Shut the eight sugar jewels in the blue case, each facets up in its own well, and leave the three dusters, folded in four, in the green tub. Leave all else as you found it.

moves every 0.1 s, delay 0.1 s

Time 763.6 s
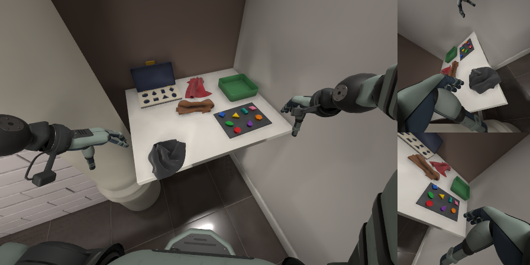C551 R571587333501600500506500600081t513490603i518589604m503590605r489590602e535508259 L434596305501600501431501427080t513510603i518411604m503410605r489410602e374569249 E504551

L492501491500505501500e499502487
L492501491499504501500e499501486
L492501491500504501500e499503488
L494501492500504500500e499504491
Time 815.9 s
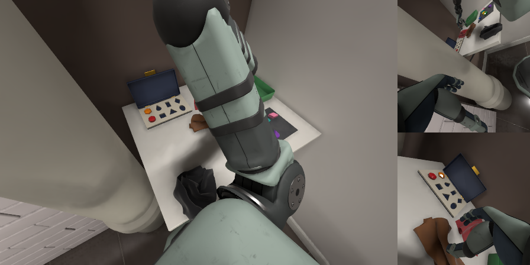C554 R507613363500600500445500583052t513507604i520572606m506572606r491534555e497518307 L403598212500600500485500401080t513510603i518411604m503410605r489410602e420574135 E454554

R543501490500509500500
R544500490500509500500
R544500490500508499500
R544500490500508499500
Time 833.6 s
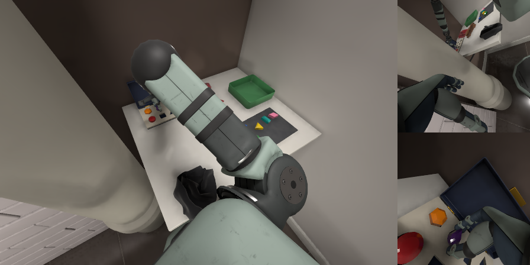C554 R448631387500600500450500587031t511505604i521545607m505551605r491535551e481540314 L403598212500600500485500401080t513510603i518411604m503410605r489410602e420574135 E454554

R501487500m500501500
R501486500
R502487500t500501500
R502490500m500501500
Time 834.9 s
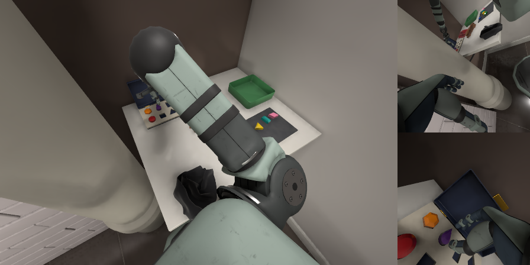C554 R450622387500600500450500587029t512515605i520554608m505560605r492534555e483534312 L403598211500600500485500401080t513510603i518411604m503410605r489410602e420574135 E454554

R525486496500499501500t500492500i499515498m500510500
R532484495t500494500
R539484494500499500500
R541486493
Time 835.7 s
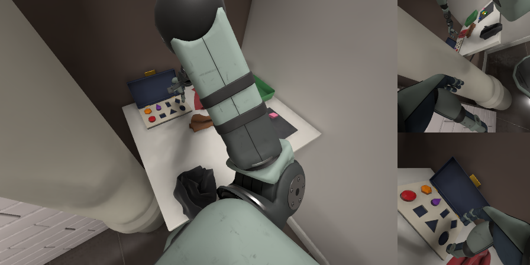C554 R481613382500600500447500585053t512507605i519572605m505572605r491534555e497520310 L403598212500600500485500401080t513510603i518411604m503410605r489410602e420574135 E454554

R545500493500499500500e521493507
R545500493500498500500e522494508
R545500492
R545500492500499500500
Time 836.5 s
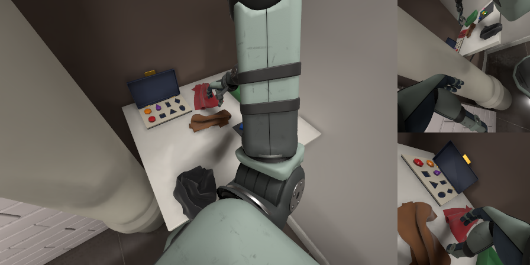C554 R519613375499600501444499583053t512507605i519572605m505572605r492534555e520514315 L403598212500600500485500401080t513510603i518411604m503410605r489410602e420574135 E454554

R545501493499499500500
R545501492499499500500e520506509
R545500492500499500500e518507509
R544502492500499500500e520509511
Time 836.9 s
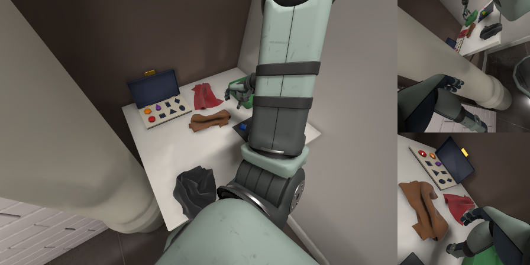C554 R539613371500600500442500582053t512507605i519572605m505572605r491534555e532514318 L403598212500600500485500401080t513510603i518411604m503410605r489410602e419574135 E454554

R543504493500499500500e521511512
R543508493500499500500e524513512
R541511493500499500500e524518515
R540515493500499500500e526520515
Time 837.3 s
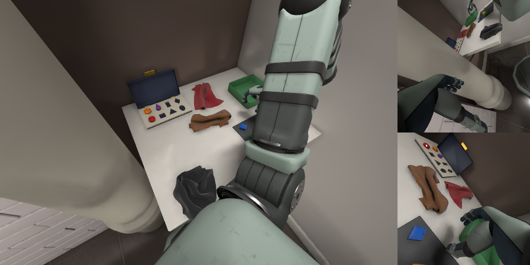C554 R558616368499600500441500581053t512507605i519572605m505572605r491534555e542519323 L403598212500600500485500401080t513510603i518411604m503410605r489410602e419574135 E454554

R538518493500499500500
R533519494500499500500
R526516495
R519513496501499500500
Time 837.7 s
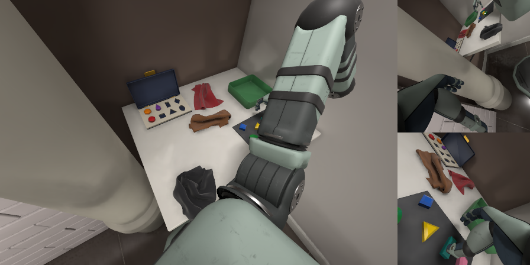C554 R573624366499600499439500579053t512507605i519572605m505572605r492534555e554528328 L403598212500600500485500401080t513510603i518411604m503410605r489410602e419574135 E454554

R513509497
R507504498
hold
hold
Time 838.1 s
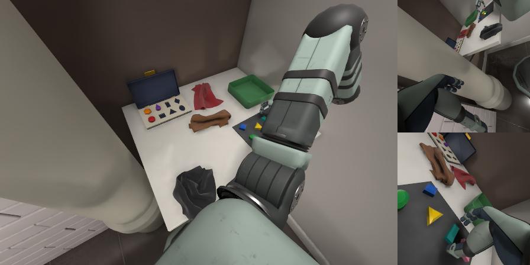C554 R578628365499600500439499579053t512507605i519572605m505572605r492534555e561532329 L403598212500600500485500401080t513510603i518411604m503410605r489410602e419574135 E454554

hold
hold
hold
R499500499
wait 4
R500501500500499500500
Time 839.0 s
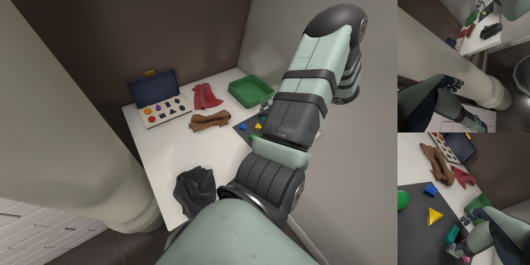C554 R577628365499600500439500579053t512507605i519572605m505572605r492534555e560532329 L403598212500600500485500401080t513510603i518411604m503410605r489410602e419574135 E454554

R500502500
R500503500500499500500
R499503500500499500500
R499503500500499500500
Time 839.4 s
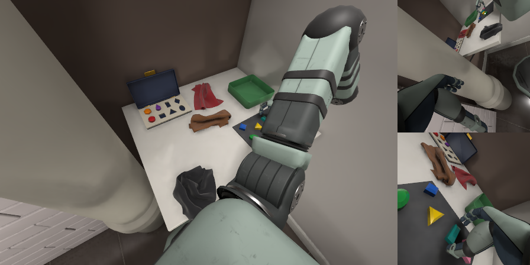C554 R577629365500600500438500578053t512507605i519572605m505572605r492534555e561533329 L403598212500600500485500401080t513510603i518411604m503410605r489410602e419574135 E454554

R500503500500499500500
R501504500
R501505499
R500505499
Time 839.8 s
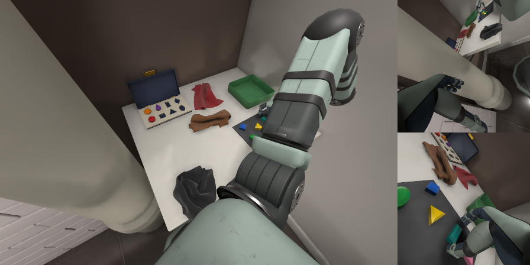C554 R577631365499600500437500577053t512507605i519572605m505572605r491534555e561534330 L403598212500600500485500401080t513510603i518411604m503410605r489410602e419574135 E454554

R500505499
R500505499
R500504500
R500503500
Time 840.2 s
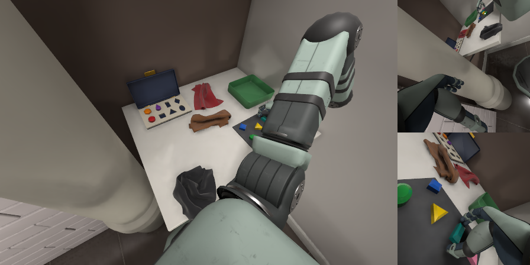C554 R577633365500600500437500577053t512507605i519572605m505572605r492534555e562535330 L403598212500600500485500401080t513510603i518411604m503410605r489410602e419574135 E454554

R501502499
R501501499
R500501499
R500501499
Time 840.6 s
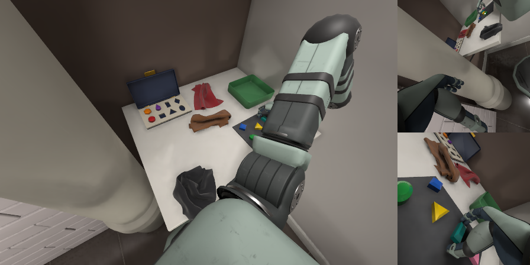C554 R577634365500600500437500577053t512507605i519572605m505572605r491534555e563536330 L403598212500600500485500401080t513510603i518411604m503410605r489410602e419574135 E454554

R500501499
R500501499
R500500499
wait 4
Rt501500500
Ri500499500m500499500
R501499500t500504500i500495500m500496500
R501498500t500505500m500495500
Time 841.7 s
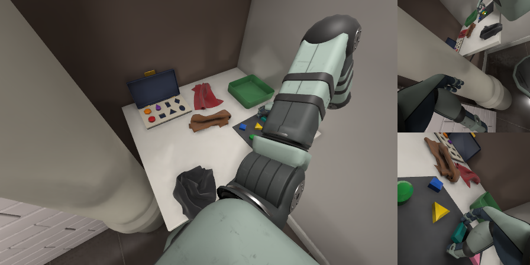C554 R577634365500600500437500577052t513507605i519572605m505572605r491534555e563536331 L403598212500600500485500401080t513510603i518411604m503410605r489410602e419574135 E454554

R500497501i500495500m500495500
R500497501t500504500i500495500m500495500
Rt500504500i500495500m500495500
Rt500504500i500495500m500495500
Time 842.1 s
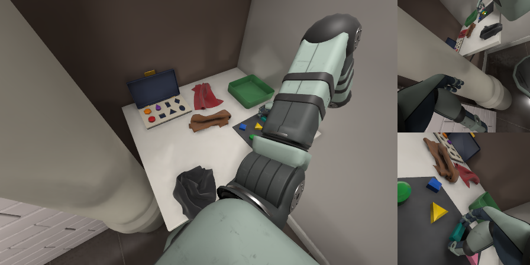C554 R577633366500600500437500577040t513512605i519565605m505565605r492534555e563536330 L403598212500600500485500401080t513510603i518411604m503410605r489410602e419574135 E454554

Rt500504500i500495500m500495500
Rt500499500i501500500m500495500
Rt500503500i500499500m500499500
Rt500506499m500499499r500500498
Rt500508499i500498500m500499499
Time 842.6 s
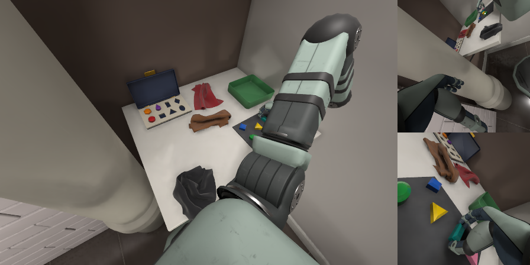C554 R577633366500600500437500577036t513513605i520562605m505561606r492534555e563536330 L403598212500600500485500401080t513510603i518411604m503410605r489410602e419574135 E454554

Rt500506499m500498499r500500498
Ri500497499m500497499r500500498
Rr500501498
hold
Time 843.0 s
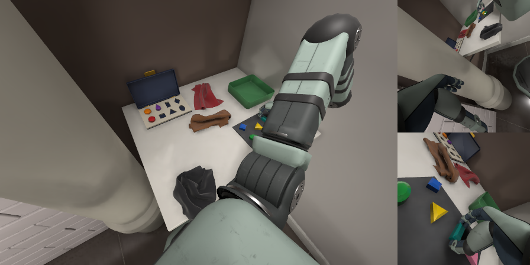C554 R577633366500600500437500577035t513514604i520562605m505562605r492534552e563536330 L403598212500600500485500401080t513510603i518411604m503410605r489410602e419574135 E454554

hold
hold
R500495499
R500491499
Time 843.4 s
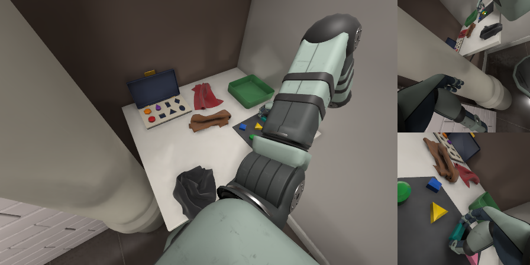C554 R577633366500600500437500577035t513514604i520562605m505562605r491535551e563536330 L403598212500600500485500401080t513510603i518411604m503410605r489410602e419574135 E454554

R498487500
R496484501
R491480501
R485477502
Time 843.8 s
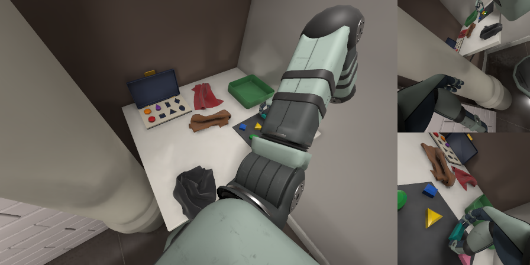C554 R575627366500600500437500577035t513514604i520562605m505562605r491535551e560533329 L403598212500600500485500401080t513510603i518411604m503410605r489410602e419574135 E454554

R479476504
R474476505500501500500
R468479506
R463483507500502500500
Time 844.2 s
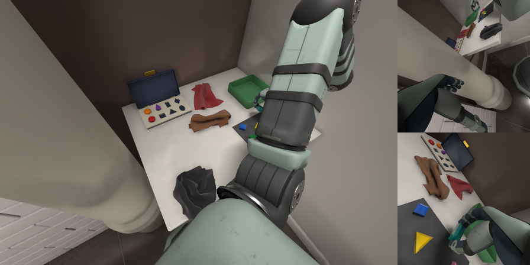C554 R565617368500600500438500578035t513514604i520562605m505562605r491535551e550525327 L403598212500600500485500401080t513510603i518411604m503410605r489410602e419574135 E454554

R461488508
R459491509500502500500
R457495509
R455498509500502500500
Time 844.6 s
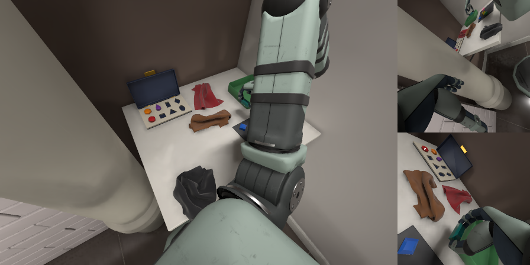C554 R547612373500600500440500580035t513514604i520562605m505562605r491535551e536519324 L403598212500600500485500401080t513510603i518411604m503410605r489410602e419574135 E454554

R455500509500502500500
R456500509500502500500
R455500509
R455500509500502501500
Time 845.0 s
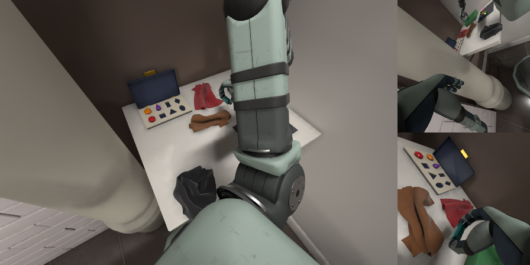C554 R527612377500600500442500582035t513514604i520562605m505562605r491535551e520518321 L403598212500600500485500401080t513510603i518411604m503410605r489410602e420574135 E454554

R455499509
R456499509500502500500t501505499e466508490
R456500509
R455500510501502500500
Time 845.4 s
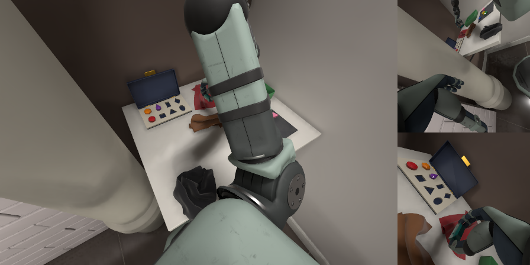C554 R507612381500600499444501583035t513514604i520562605m505562605r491535551e506520317 L403598212500600500485500401080t513510603i518411604m503410605r489410602e420574135 E454554

R456499510
R455500509500502500500
R458503509
R459505509500502500500
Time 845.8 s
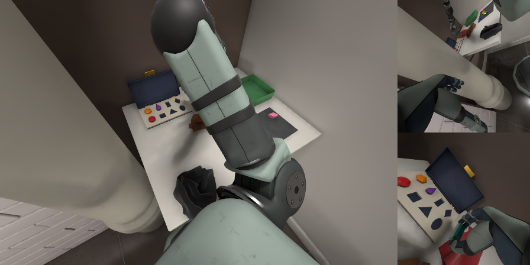C554 R487612386500600500447500585035t513514604i520562605m505562605r491535551e494524313 L403598212500600500485500401080t513510603i518411604m503410605r489410602e420574135 E454554

R461508509
R463510508500501501500
R468513507501501501500
R474516506501501500500
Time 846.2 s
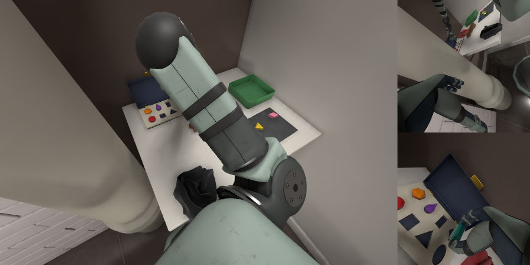C554 R469616389500600499449500586035t513514604i520562605m505562605r491535551e487530312 L403598212500600500485500401080t513510603i518411604m503410605r489410602e420574135 E454554

R480518505500501500500
R485518503
R491516502
R496513501
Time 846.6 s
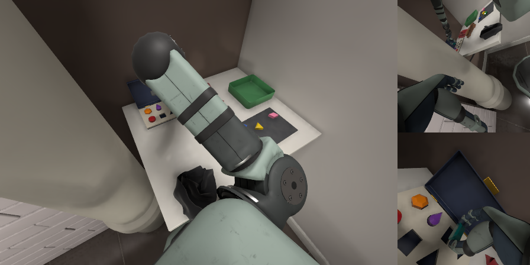C554 R460624391500600499450501586035t513514604i520562605m505562605r491535551e483537314 L403598211500600500485500401080t513510603i518411604m503410605r489410602e420574135 E454554

R500509501e494510501
R501507500e495508501
R501504500e499503501
R502502500500501500500
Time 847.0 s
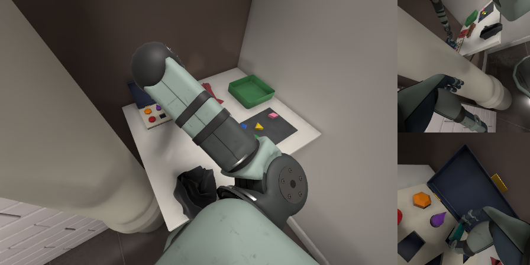C554 R459628392500600500450500586035t513514604i520562605m505562605r491535551e481541315 L403598211500600500485500401080t513510603i518411604m503410605r489410602e420574135 E454554

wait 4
R502499500
hold
hold
hold
R502501500
R502502501
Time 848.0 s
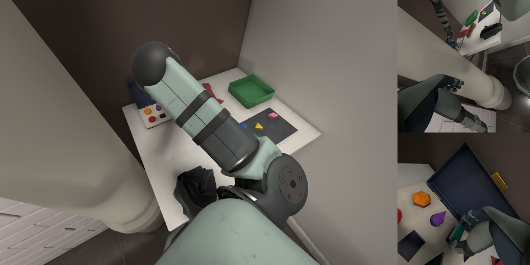C554 R460629392500600500450500587035t513514604i520562605m505562605r491535551e481541315 L403598211500600500485500401080t513510603i518411604m503410605r489410602e420574135 E454554

R502503501500499500500
R502503501
R503503501
R503502501
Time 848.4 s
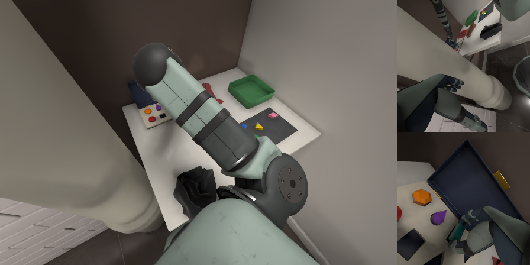C554 R460630392501600500450500586035t513514604i520562605m505562605r491535551e481542316 L403598211500600500485500401080t513510603i518411604m503410605r489410602e420574135 E454554

hold
R501500500
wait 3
R501500500
R500501500
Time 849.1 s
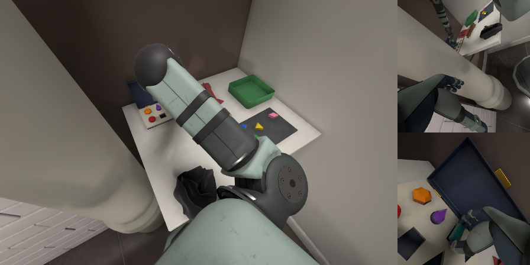C554 R460631392500600500450500586035t513514604i520562605m505562605r491535551e481542316 L403598211500600500485500401080t513510603i518411604m503410605r489410602e420574135 E454554

hold
R501501499
hold
R502501500
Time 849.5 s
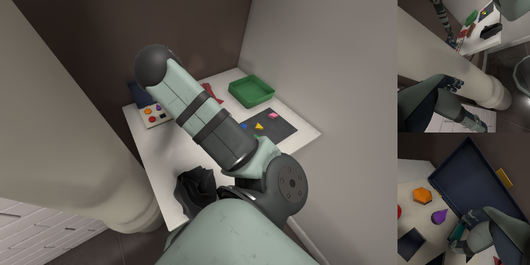C554 R460631392500600500450500586035t513514604i520562605m505562605r491535551e481543316 L403598211500600500485500401080t513510603i518411604m503410605r489410602e420574135 E454554

hold
R501501500
hold
R501501500
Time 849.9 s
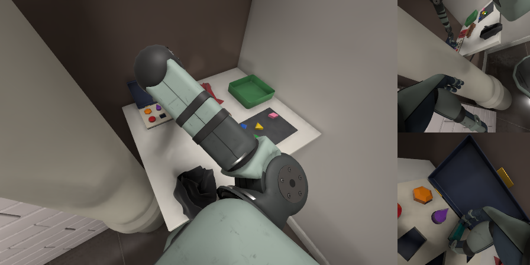C554 R460632392500600500450500586035t513514604i520562605m505562605r491535551e481543316 L403598211500600500485500401080t513510603i518411604m503410605r489410602e420574135 E454554

hold
hold
R501501500
hold
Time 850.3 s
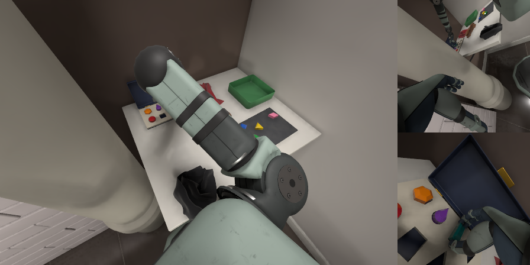C554 R460632392500600500450500586035t513514604i520562605m505561605r491535551e481543317 L403598211500600500485500401080t513510603i518411604m503410605r489410602e420574135 E454554

R501500500
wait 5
Rt500504500i500498500
R502499499t500502500i500499500m500499500
Rt500500499i500501500m500501500
Rt500499500
Ri500501500m500501500
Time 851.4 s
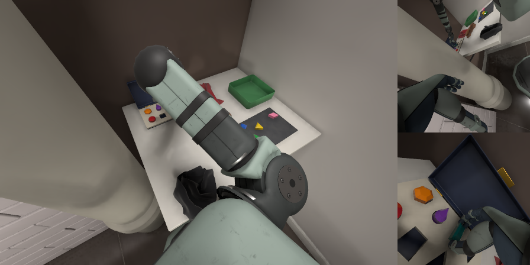C554 R460632392500600500450500586036t513513604i520562605m505562605r491535551e481543316 L403598212500600500485500401080t513510603i518411604m503410605r489410602e420574135 E454554

Rt500499500i500501500m500501500
Rt500498500i500503500m500503500
Rt500497500i500503500m500503500
Rt500498500i500504500m500504500r500500502
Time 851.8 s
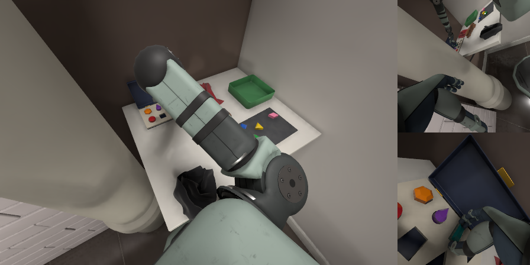C554 R460632392500600500450500586039t513512604i520564605m505564605r491535551e481543316 L403598211500600500485500401080t513510603i518411604m503410605r489410602e420574135 E454554

Rr500499503
Rm500502500r500499503
hold
Rr500500501
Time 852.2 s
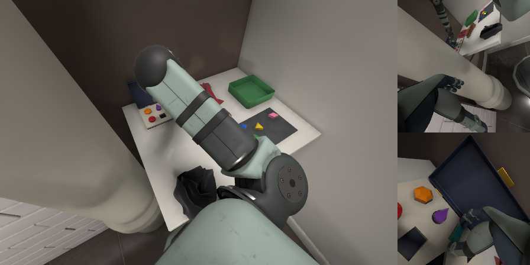C554 R460632392500600500450500586045t513510604i520567605m506568605r492534554e481543316 L403598211500600500485500401080t513510603i518411604m503410605r489410602e420574135 E454554

Rr500500501
Rt500501500
R501498500
R501495500
R501490500
R501487500
R501486500
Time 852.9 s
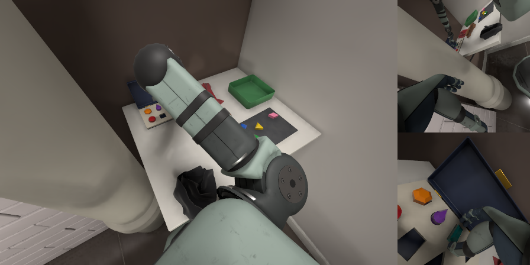C554 R460630392500600500450500586044t513511604i520568605m506568605r492534555e481542316 L403598211500600500485500401080t513510603i518411604m503410605r489410602e420574135 E454554

R502487500
R502489500
R501492500
R501495500500499500500
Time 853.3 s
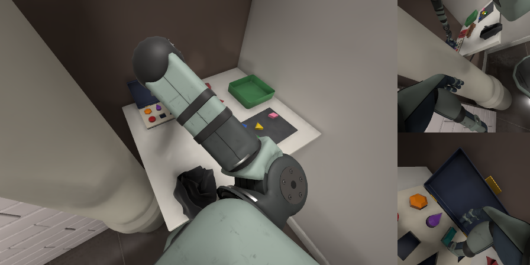C554 R460624392500600500450500586044t513511604i520568605m506568605r492534555e482539315 L403598211500600500485500401080t513510603i518411604m503410605r489410602e420574135 E454554

hold
hold
hold
R506497499t500502500i500498500m500498500
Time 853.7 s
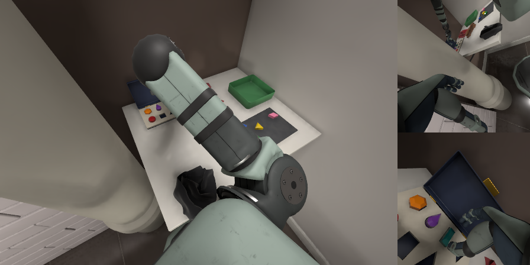C554 R460623392501600500449500586044t513511604i520568605m506568605r492534555e483538314 L403598211500600500485500401080t513510603i518411604m503410605r489410602e420574135 E454554

R513493498t500505500r500500499
R520489497500501501500t500501500i500499500m500499500r500501500
R526486496t500503500i500499500m500499500r500501500
R532484495t500499500r500500501
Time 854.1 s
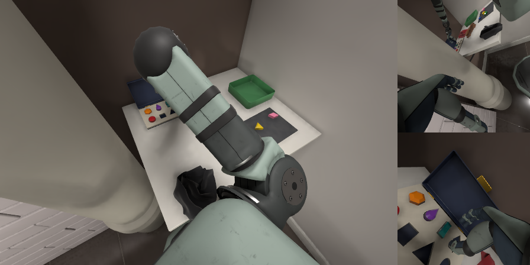C554 R466620391500600500450500586040t513513604i520566605m505566605r492534555e484535314 L403598211500600500485500401080t513510603i518411604m503410605r489410602e420574135 E454554

R537484495500501500500
R541486495
R543489494500501500500
R543494493
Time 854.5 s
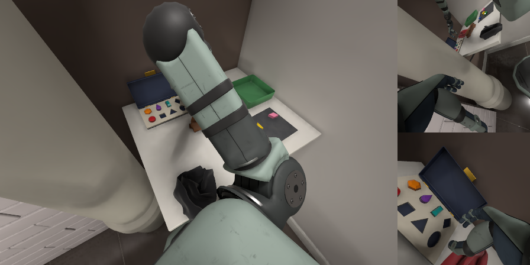C554 R483614389500600500451500587040t513513604i520565605m505566605r492534556e490528313 L403598212500600500485500401080t513510603i518411604m503410605r489410602e420574135 E454554

R543497493499501500500e516493507
R544499494
R544500494500501500500
R545500493
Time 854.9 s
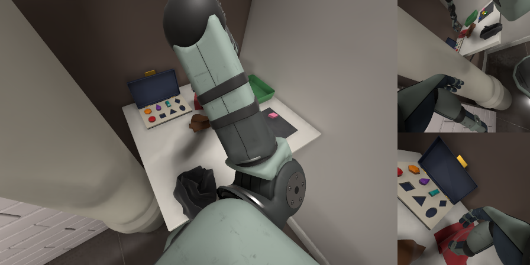C554 R502613386500600500452500588040t513513604i520565605m505566605r492534556e498524316 L403598212500600500485500401080t513510603i518411604m503410605r489410602e420574135 E454554

R545501493500501500500
R544501493
R544500493500501500500
R544500493500502500500
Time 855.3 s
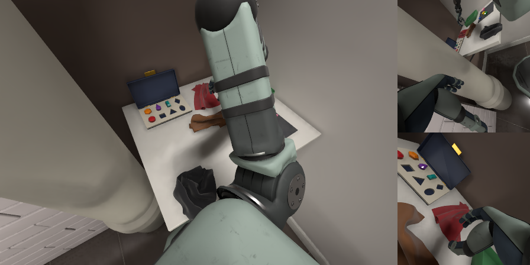C554 R521613383500600500453500588040t513513604i520565605m505566605r492534556e509521320 L403598212500600500485500401080t513510603i518411604m503410605r489410602e420574135 E454554

R544500493
R544500494500501500500
R544500494
R544500493500501500500e529503507
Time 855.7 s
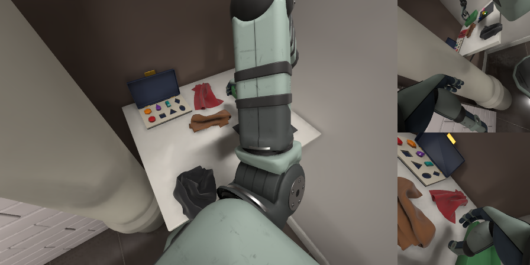C554 R540613380500600500455500589040t513513604i520565605m505566605r492534556e523520323 L403598212500600500485500401080t513510603i518411604m503410605r489410602e420574135 E454554

R544501493
R544502493500501500500
R543503493500501500500
R542507493500501500500
